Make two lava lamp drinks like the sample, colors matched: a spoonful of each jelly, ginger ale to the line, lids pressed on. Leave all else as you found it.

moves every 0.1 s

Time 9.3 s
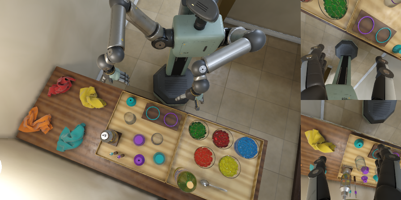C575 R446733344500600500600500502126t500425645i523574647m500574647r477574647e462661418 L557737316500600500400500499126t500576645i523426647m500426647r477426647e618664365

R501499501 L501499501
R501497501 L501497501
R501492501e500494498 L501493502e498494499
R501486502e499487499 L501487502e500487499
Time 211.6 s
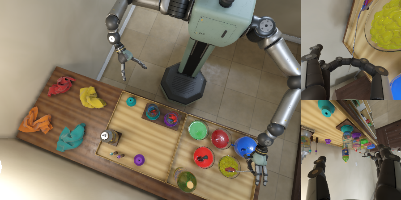C575 R474737359546561435582500557126t500424645i523574647m500574647r477574647e462706478 L652769207486553416495584554000t500508627i523423645m500496629r477422645e699707331

L506489499490504485500
L506485499486506478500
L506483500484506473500
L503484502483506472500e500497500
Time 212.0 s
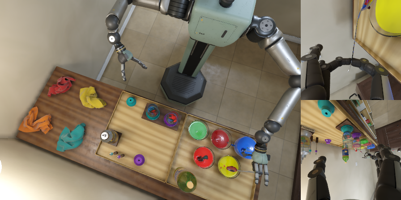C575 R474737359546561435582500557126t500424645i523574647m500574647r477574647e462706478 L654763206494537407528590534000t500508627i523423645m500496629r477422645e701707332

L500487504483507473500
L497491505484507474500
L496501505488505479500
L496510505491503484500
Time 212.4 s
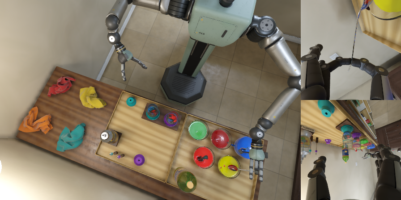C575 R474737359546561435582500557126t500424645i523574647m500574647r477574647e462705478 L653761208495519402560579512000t500508627i523423645m500496629r477422645e700707332

L497519504495501488500
L497523503497500492500
L497521501499500498500e486511494
L496519500500500503500e487509495
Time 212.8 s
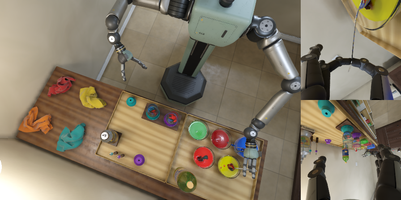C575 R474737359546561435582500557126t500424645i523574647m500574647r477574647e462705478 L651770208496515401567574509000t500508627i523423645m500496629r477422645e695713329

L495514498501500508500
L495512498502500511500
L495509498503500511500
L495508498503500510500
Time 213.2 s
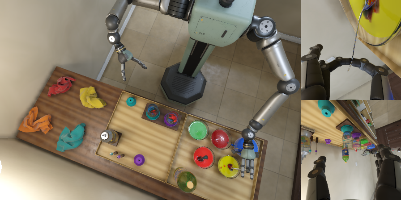C575 R474737359546561435582500557126t500424645i523574647m500574647r477574647e462706478 L649776207494518402555582512000t500508627i523423645m500496629r477422645e692716329

L495507498502500509500
L495506498501500508500
L495507499501500508500
L496505499502500508500
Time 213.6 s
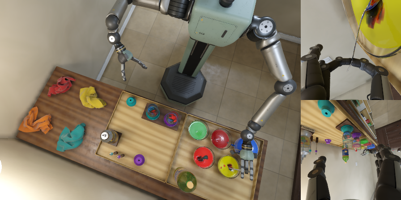C575 R474737359546561435582500557126t500424645i523574647m500574647r477574647e462705478 L647778206492519402545588514000t500508627i523423645m500496629r477422645e689719328

L495505500502500509500
L496504500502500509500
L497504500502501509500
L497502500502501509500
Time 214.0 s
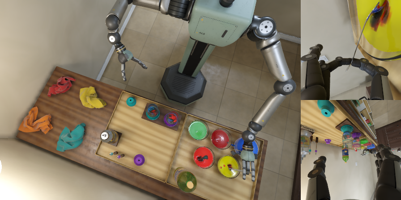C575 R474737359546561435582500557126t500424645i523574647m500574647r477574647e462705478 L648779205489521403533593517000t500508627i523423645m500495629r477422645e690720329

L499501501502501510500
L501500501502500511500
L505498501502500512500
L506496500502500512500e503498501
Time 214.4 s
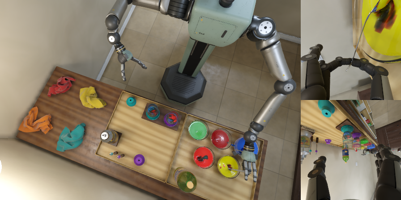C575 R474737359546561435582500557126t500424645i523574647m500574647r477574647e462705479 L648780204485523404520596520000t500508627i523423645m500496629r477422645e691721330

L509495500501500514500t500480485m500531471e503498501
L510493500500501516500
L512492501499501519500
L512489501497501520500
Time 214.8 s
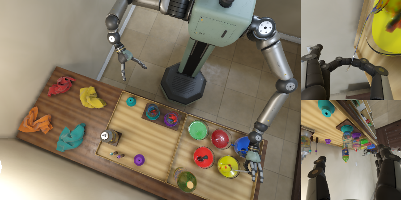C575 R474737359546561435582500557126t500424645i523574647m500574647r477574647e462706478 L652777204479519404494598521000t500508627i523423645m500496629r477422645e694721332

L511486501494502521500
L510482501491502523500
L507484502492501519500
L505488501494500514500
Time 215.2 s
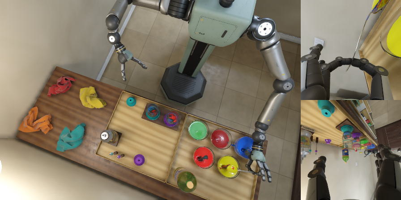C575 R474737359546561435582500557126t500424645i523574647m500574647r477574647e462706478 L656770204474502404466593511000t500508627i523423645m500496629r477422645e694727334

L503492501496500508500
hold
L500497501
hold
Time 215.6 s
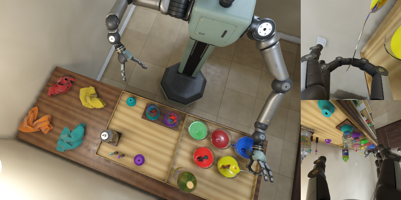C575 R474737359546561435582500557126t500424645i523574647m500574647r477574647e462706478 L656769204474499404461592509000t500508627i523423645m500496629r477422645e693728335

L500499501
hold
hold
L493497506500501500500
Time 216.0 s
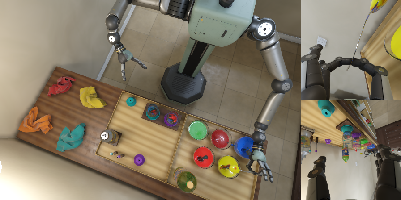C575 R474737359546561435582500557126t500424645i523574647m500574647r477574647e462706478 L656769204474499404462592509000t500508627i523423645m500496629r477422645e693728335

L483495512500503500500
L470492521501505500500e511490502
L457489529501507500500e513487503
L449487533501508500500e511490503
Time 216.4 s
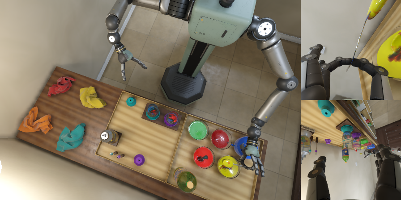C575 R474737359546561435582500557126t500424645i523574647m500574647r477574647e462705478 L641766214466500406463592513000t500508627i523423645m500496629r477422645e698724336

L445488535501509500500e507492501
L446487535500509500500
L447486534500509499500
L447487534501509499500
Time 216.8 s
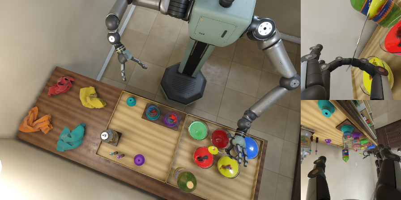C575 R474737359546561435582500557126t500424645i523574647m500574647r477574647e462706478 L617760230454501411466592519000t500508627i523423645m500496629r477422645e701722337

L447487534501509500500e495498495
L447487534500510500500e492498493
L446487534500510500500e490499492
L446488535501509500500e488501492
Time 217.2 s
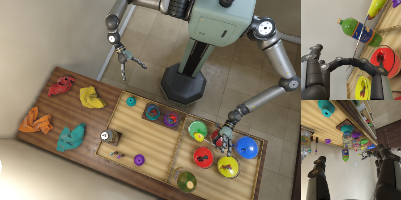C575 R474737359546561435582500557126t500424645i523574647m500574647r477574647e462705478 L594755245442502418470592524000t500508627i523423645m500496629r477422645e698721335

L446487535501509500500e486502491
L447487534501509500500e484503490
L448488534501509499500e481503489
L450484533499509497500e480502489
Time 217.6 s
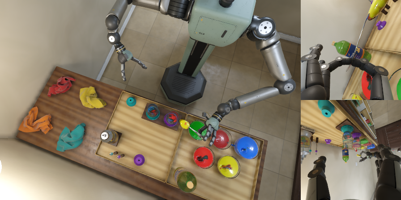C575 R474737359546561435582500557126t500424645i523574647m500574647r477574647e462706478 L571750260432504427475593528000t500508627i523423645m500496629r477422645e691722331

L456482528495508495500e480498488
L467474522486506487500
L481465514477504478500
L487460512470503471500
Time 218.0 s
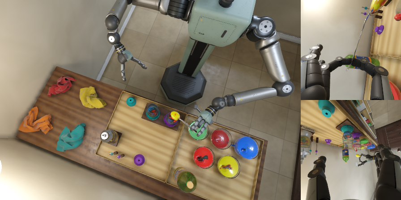C575 R474737359546561435582500557126t500424645i523574647m500574647r477574647e462706478 L558738269428503431500600504000t500508627i523423645m500496629r477422645e685718326

L487461514466502469500e493474489
L481465519464503467500e486475487
L476473523465503467500e481478487
L472482527466503466500e476481487
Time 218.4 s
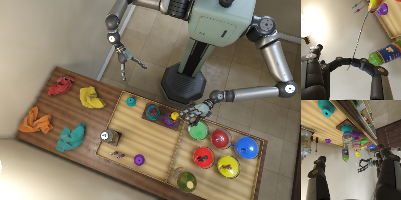C575 R474737359546561435582500557126t500424645i523574647m500574647r477574647e462706478 L548725278426501433544577453000t500508627i523423645m500496629r477422645e680708321

L468489531466504466500e470483487
L467496533467503467500e464483488
L469500532468502468500e458481488
L470506531469501467500e454482490
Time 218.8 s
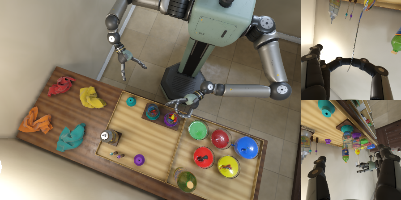C575 R474737359546561435582500557126t500424645i523574647m500574647r477574647e462706478 L536724290425504435564526428000t500508627i523423645m500496629r477422645e665700316

L472511528471500469500e450483493
L478512522477500475500e457486496
L486511516484500483500e466488499
L495528509492500491500
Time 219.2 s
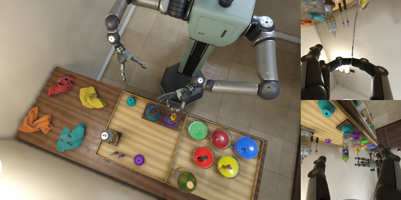C575 R473737359546561435582500557126t500424645i523574647m500574647r477574647e462705478 L525730300427508432564473428000t500508627i523423645m500496629r477422645e646693315

L501543506497500497500e477524503
L509484508495502505500e499505500
L515405511491504511500e524462498
L508455505496501505500e510482499
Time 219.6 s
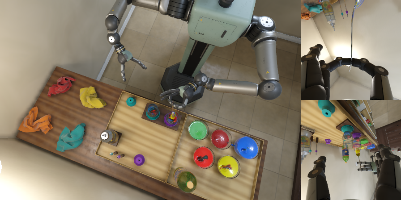C575 R473737359546561435582500557126t500424645i523574647m500574647r477574647e462705478 L528720302425498434564472428000t500508627i523423645m500496629r477422645e645691315

L495563497505497494500e482533502
L495541498503499496500e488520501
L506433506495503507500e518469499
L506461504497501504500e510483499
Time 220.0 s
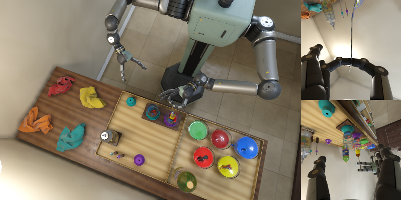C575 R473738359546561435582499557126t500424645i523574647m500574647r477574647e462705478 L527720302425498434564472428000t500508627i523423645m500496629r477422645e645691315

L498566497505497493500e484534502
L498540498503499496500e490520500
L507433507495503507500e517467498
L505462505497501503500e509483499
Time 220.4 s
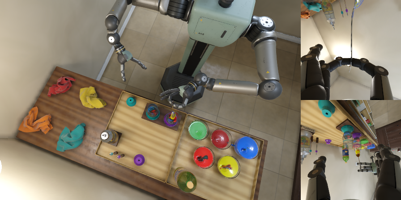C575 R473738359546561435582500557126t500424645i523574647m500574647r477574647e462705478 L528719302425498434564472428000t500508627i523423645m500496629r477422645e646690315

L496571497506497493500e482536502
L491575492508497491500e486538501
L494501494e510503499
L500468498
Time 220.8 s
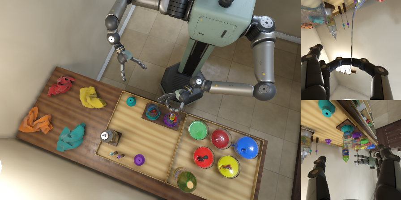C575 R473738359546561435582500557126t500424645i523574647m500574647r477574647e462705478 L525731300427508432564472428000t500508627i523423645m500496629r477423645e644697315

L503483503
hold
hold
hold
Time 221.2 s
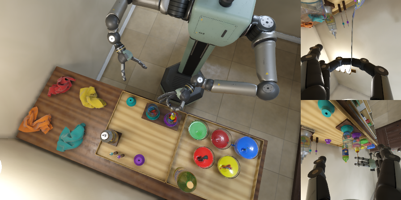C575 R474737359546561435582500557126t500424645i523574647m500574647r477574647e462705478 L525729301427508432564472428000t500508627i523423645m500496629r477422645e646696315

hold
L502500501499500500500
L503500502
hold
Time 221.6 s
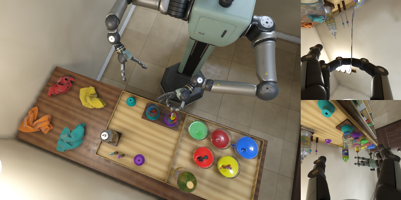C575 R474737359546561435582500557126t500424645i523574647m500574647r477574647e462705478 L525730300427508432564471428000t500508627i523423645m500496629r477422645e646696315

L502499501
hold
hold
hold
